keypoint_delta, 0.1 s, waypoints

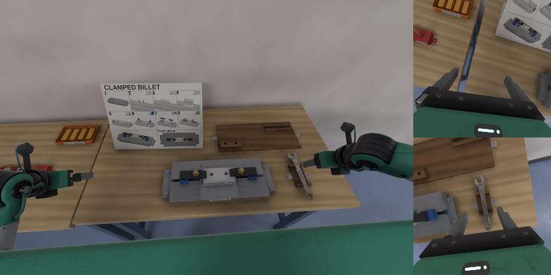R 395 549 307, -4 93 36, 100 3 4, 70. L -453 540 252, -7 86 51, 99 0 13, 110. Base. Head -4 52. Camera 1543, 0 79 62, 100 0 0

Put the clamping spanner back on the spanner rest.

R501491498499501500499501501 L499500501501501499501501499 B501500500 E501500
